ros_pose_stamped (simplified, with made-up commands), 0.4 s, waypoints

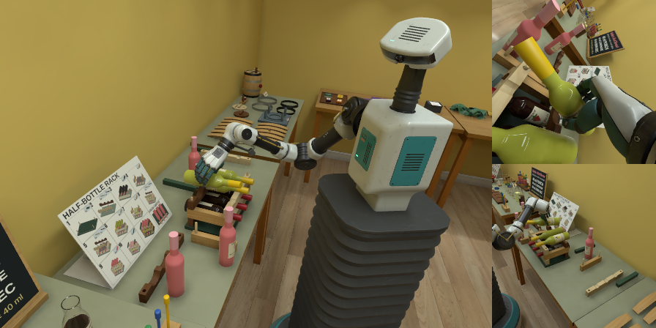R 517 -313 215, 35 -9 -93, 53 84 12, 51, tips 16 14 125, 21 79 126, 4 80 126, -13 78 122, -28 75 109. Base. Camera 570 783 902, -16 -86 -48, -99 14 7
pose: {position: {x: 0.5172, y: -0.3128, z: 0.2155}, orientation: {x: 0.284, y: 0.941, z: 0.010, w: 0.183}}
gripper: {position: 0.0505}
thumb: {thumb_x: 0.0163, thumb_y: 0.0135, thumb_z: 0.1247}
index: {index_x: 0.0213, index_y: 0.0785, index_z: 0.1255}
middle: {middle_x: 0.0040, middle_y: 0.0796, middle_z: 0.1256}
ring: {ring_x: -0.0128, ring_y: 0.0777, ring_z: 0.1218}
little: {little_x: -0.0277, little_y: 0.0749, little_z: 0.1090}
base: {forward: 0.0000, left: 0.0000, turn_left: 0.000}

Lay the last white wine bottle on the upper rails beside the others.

pose: {position: {x: 0.5114, y: -0.3066, z: 0.1887}, orientation: {x: 0.205, y: 0.947, z: -0.053, w: 0.241}}
gripper: {position: 0.0357}
thumb: {thumb_x: 0.0155, thumb_y: 0.0496, thumb_z: 0.1147}
index: {index_x: 0.0207, index_y: 0.0601, index_z: 0.1222}
middle: {middle_x: 0.0039, middle_y: 0.0682, middle_z: 0.1232}
ring: {ring_x: -0.0128, ring_y: 0.0727, ring_z: 0.1208}
little: {little_x: -0.0277, little_y: 0.0750, little_z: 0.1090}
base: {forward: 0.0001, left: -0.0002, turn_left: 0.000}
